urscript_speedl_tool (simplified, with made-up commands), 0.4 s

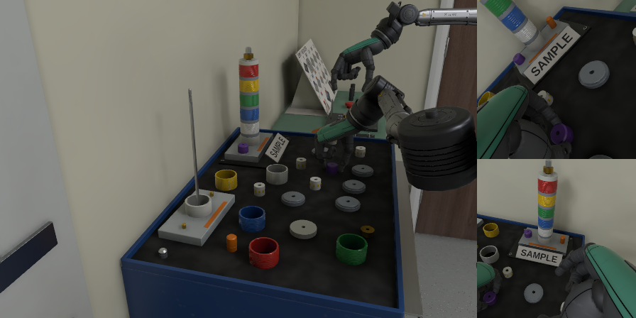R 278 286 1069, -19 87 -46, -91 1 40, 40, tips 15 9 124, 15 84 125, 6 43 74, -10 40 66, -21 39 60. L 214 442 928, 0 100 1, 86 1 -51, 12, tips 15 -27 125, 15 -64 126, 6 -44 74, -10 -40 66, -22 -39 59. Base. Camera 461, -1 41 91, 100 3 0

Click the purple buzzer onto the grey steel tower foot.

right: speedl(in_tool([0.000, 0.000, 0.000, 0.00, 0.00, 0.00]), a=5)
right: rq_move(149)
right: set_thumb([0.000, 0.000, 0.000])
right: set_index([0.000, 0.000, 0.000])
right: set_middle([0.000, 0.000, 0.000])
right: set_ring([0.000, 0.000, 0.000])
right: set_little([0.000, 0.000, 0.000])
left: speedl(in_tool([-0.065, -0.022, -0.081, 0.00, 0.00, -0.05]), a=5)
left: rq_move(255)
left: set_thumb([0.002, -0.031, -0.014])
left: set_index([0.006, 0.031, -0.015])
left: set_middle([0.000, 0.000, -0.006])
left: set_ring([0.000, 0.000, -0.009])
left: set_little([0.003, -0.001, -0.007])
set_base([0.000, 0.000, 0.000])
